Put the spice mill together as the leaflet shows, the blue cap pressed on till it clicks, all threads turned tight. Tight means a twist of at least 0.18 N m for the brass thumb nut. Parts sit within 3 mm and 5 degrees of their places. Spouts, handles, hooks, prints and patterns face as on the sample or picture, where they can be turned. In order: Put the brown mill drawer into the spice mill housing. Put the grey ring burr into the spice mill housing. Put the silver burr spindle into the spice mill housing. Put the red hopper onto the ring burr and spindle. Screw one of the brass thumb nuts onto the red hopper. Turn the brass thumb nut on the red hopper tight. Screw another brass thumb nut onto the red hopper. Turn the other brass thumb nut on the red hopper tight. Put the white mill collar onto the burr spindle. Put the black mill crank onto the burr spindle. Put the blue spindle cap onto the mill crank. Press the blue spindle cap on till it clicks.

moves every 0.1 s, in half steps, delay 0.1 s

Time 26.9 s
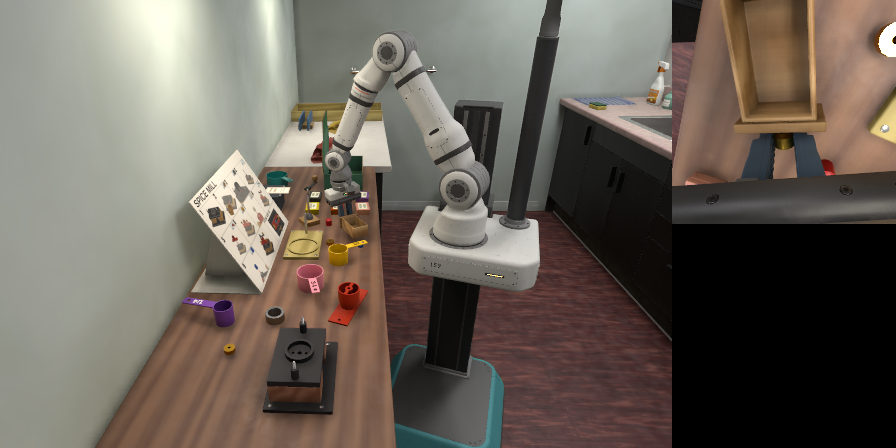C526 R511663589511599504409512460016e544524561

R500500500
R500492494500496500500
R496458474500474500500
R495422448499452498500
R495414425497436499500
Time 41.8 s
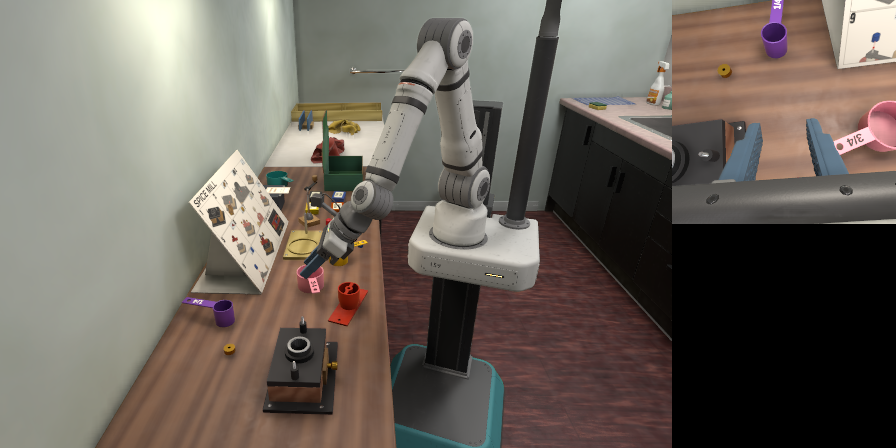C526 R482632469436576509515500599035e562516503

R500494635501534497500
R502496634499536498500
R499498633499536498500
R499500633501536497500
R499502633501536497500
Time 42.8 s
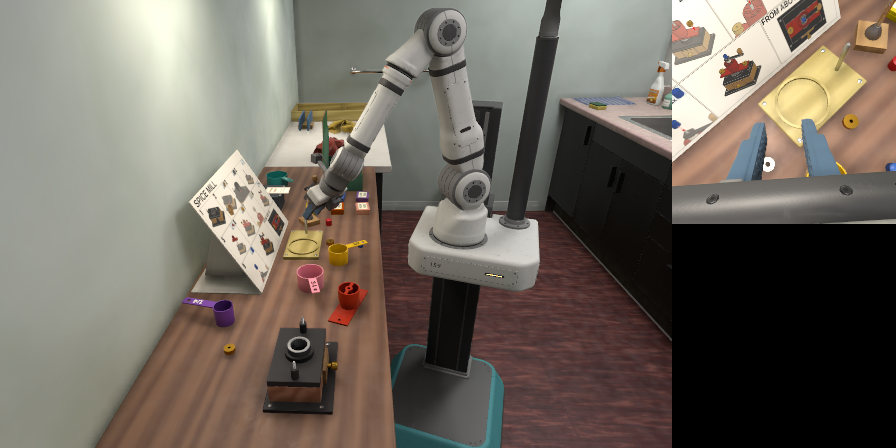C526 R483632542457579543571500570031e564511526

R498508629500530500500
R497510632499528498500
R496514630499526498500
R495518626500524500500
R494522624500520500500
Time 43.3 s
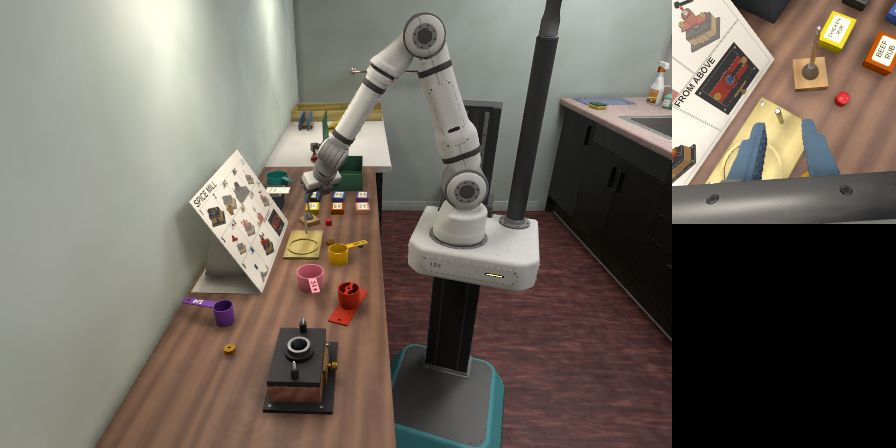C526 R482635577470580552587500550031e557513536

R492524608502514499500
R491528578502508499500
R494522545
R496510519
hold
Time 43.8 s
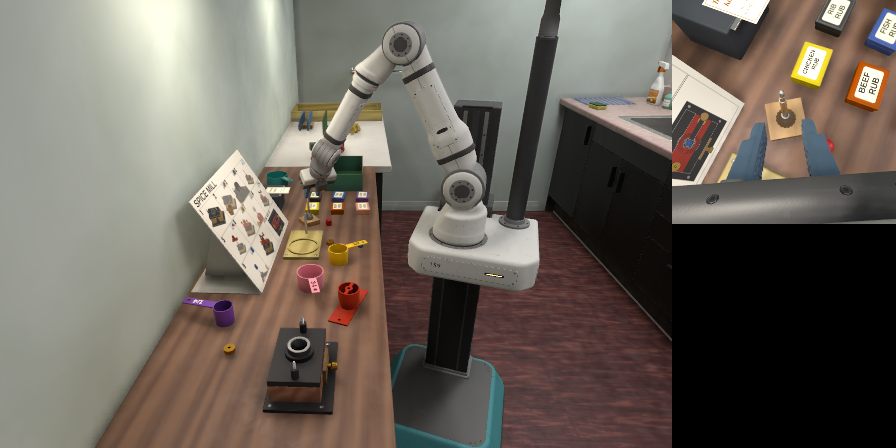C526 R481641599475580554591500542031e548519547

hold
R492518512
R486536525
R482546532
R484546532
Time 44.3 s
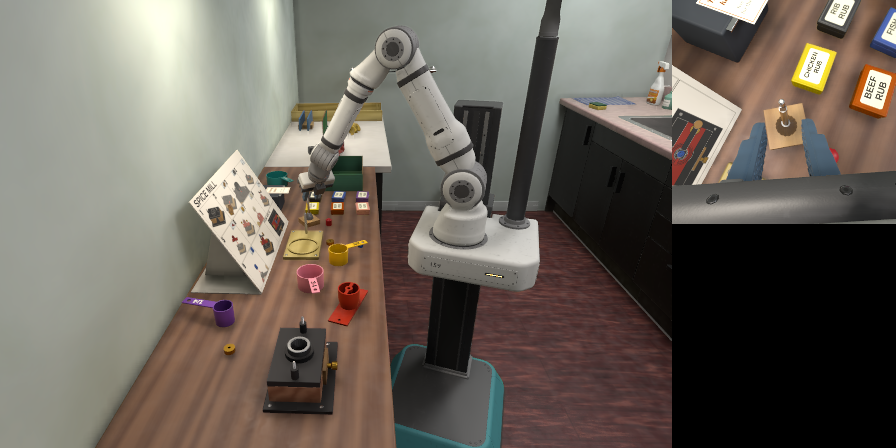C526 R479646602475580555591500542031e543521550

R488538526
R492526518501500502468
R497512508
R499502503500500500500
hold
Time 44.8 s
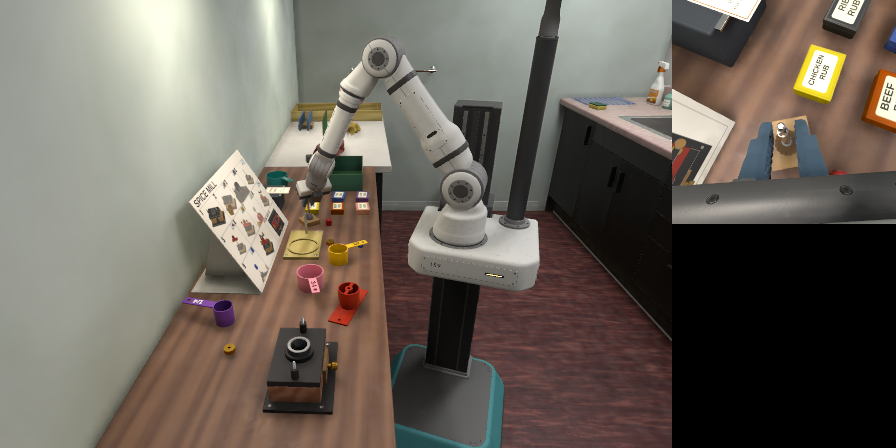C526 R476654607475580555591500542014e536527555

hold
hold
R500496500
R499476498
R501452491
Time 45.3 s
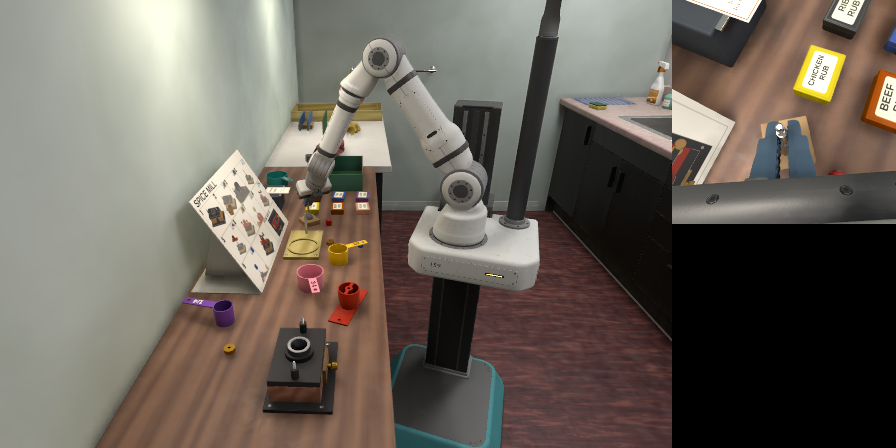C526 R476653607475580555591500542006e536527555

R503436463500496500500
R501430429500492500500
R501436401500490500500
R501450386500486500500
R503462379500484500500
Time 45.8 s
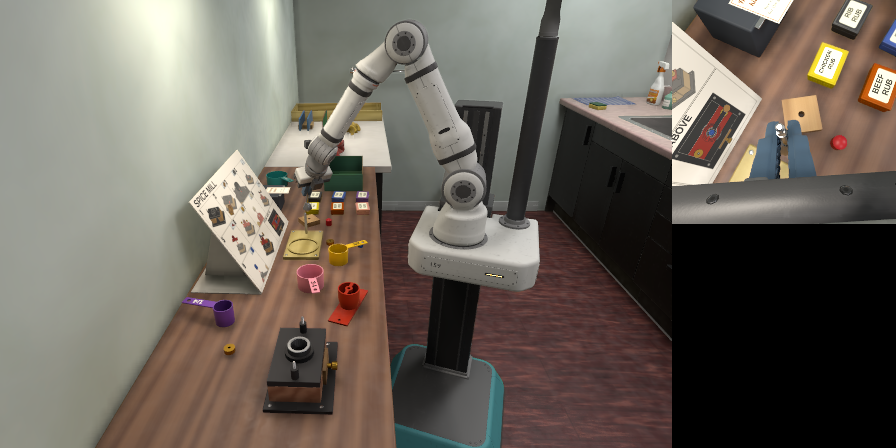C526 R477636590472580553588500547006e549518544

R502468375500482500500
R501474373497480499500
R501478373497478499500
R501482373500478500500
R500482371500478500500
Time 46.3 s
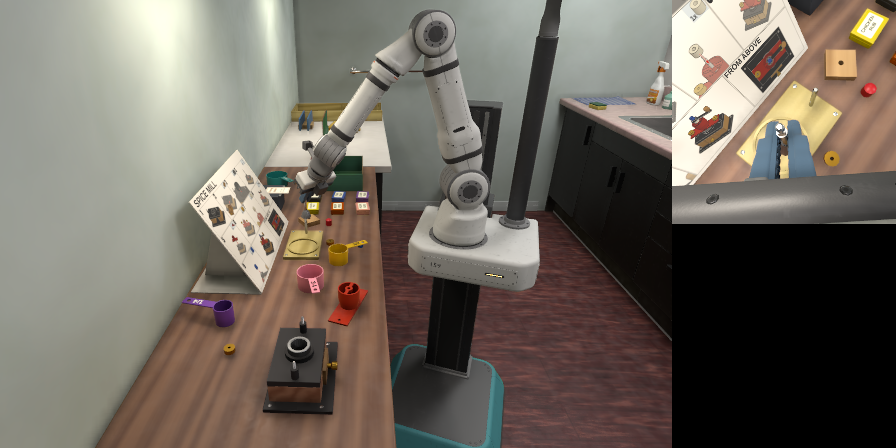C526 R477628556462580547578500563006e561512531

R499484370500476500500
R500486371500474500500
R500488371497474499500
R499488370497476499500
R499490368500476500500
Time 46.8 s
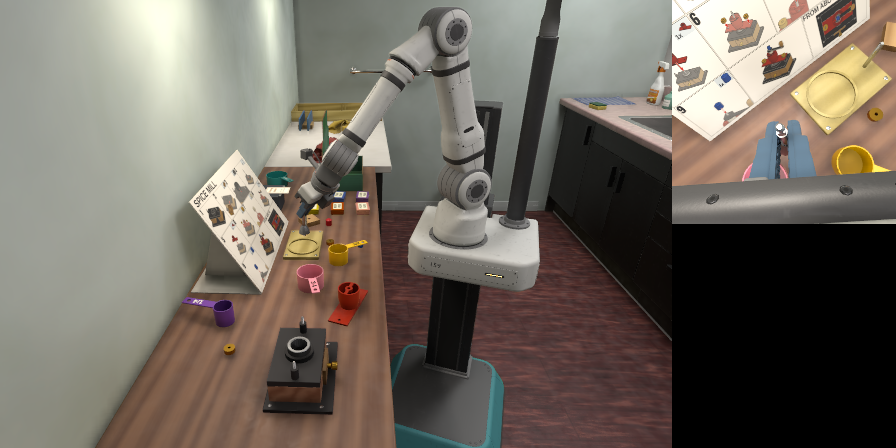C526 R477624520453580537562500578006e566511523

R501492367500474500500
R501492367500474500500
R499492370498476501500
R499496368498476501500
R501496367500476500500
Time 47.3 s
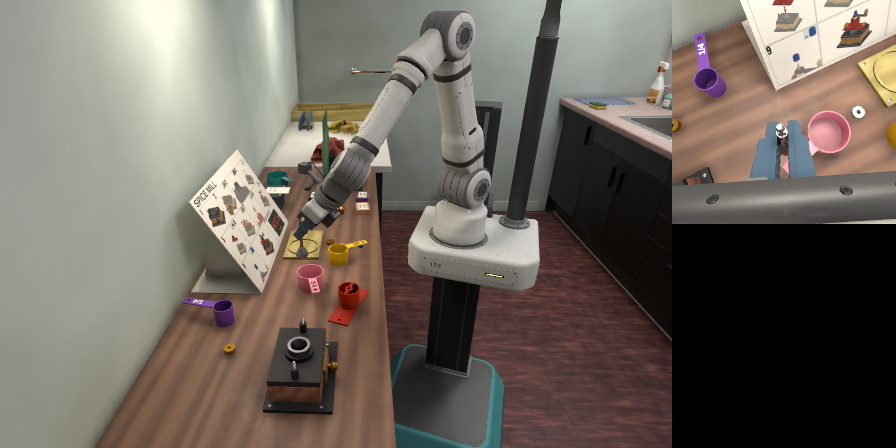C526 R478622484446580526543500590006e566513513

R501498367500478500500
R501500367498480501500
R501502369498482501500
R501504369500482500500
R500510371500484500500
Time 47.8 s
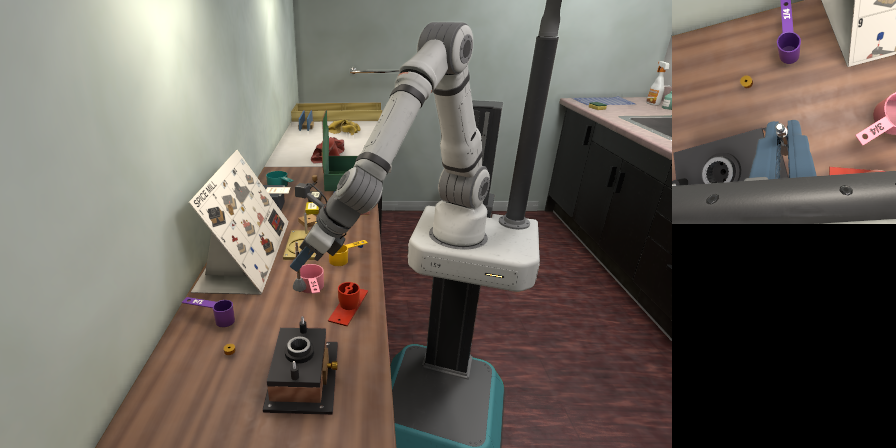C526 R478621448442580515525500597006e561518498

R501516380500488500500
R501522408
R501524440498498501500
R500516472498498501500
R500504494
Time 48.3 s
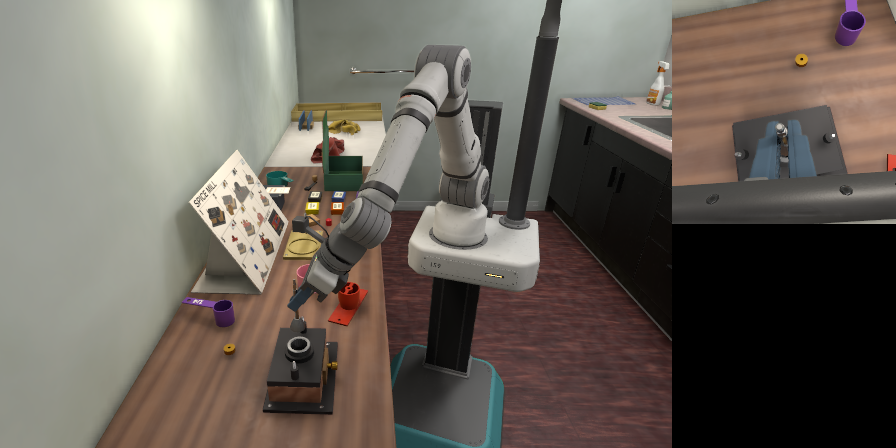C526 R479627423441580511518500598006e557527482

R500498500
hold
R500504500
R501518502
R501534502
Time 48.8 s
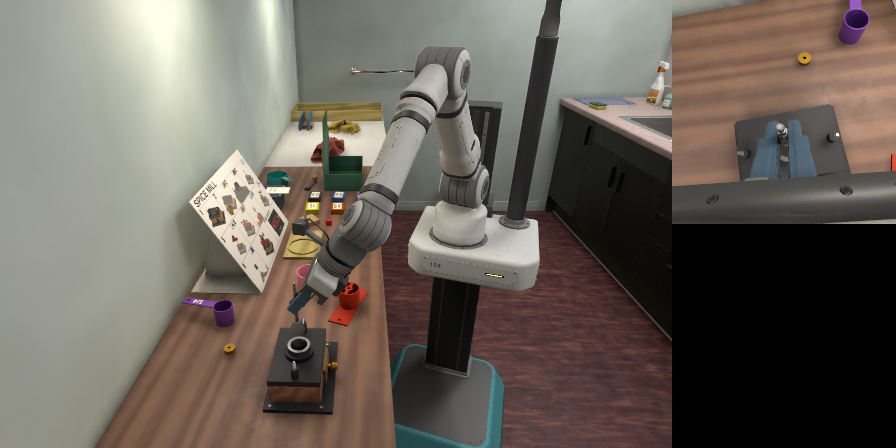C526 R479627423441580511518500598006e557528481

R500536500
R500530500
R501526502
R501524502
R500522500
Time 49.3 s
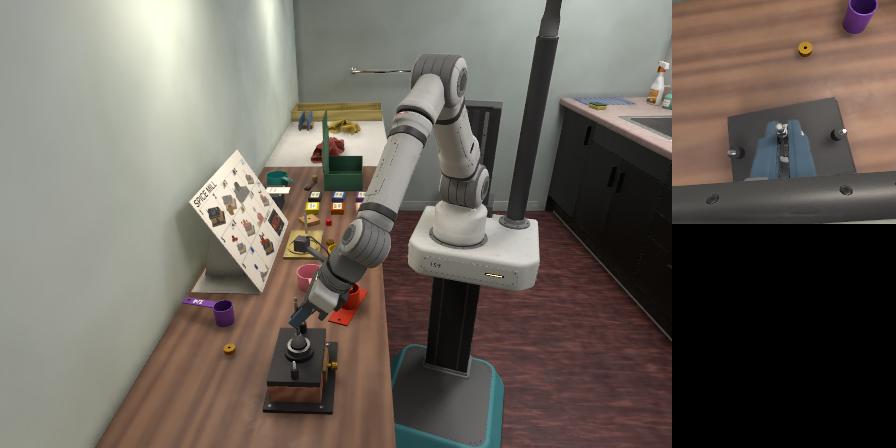C526 R479636423441580511517500598006e555531478

R500522500
R500522500
R500520500
R500512500
hold
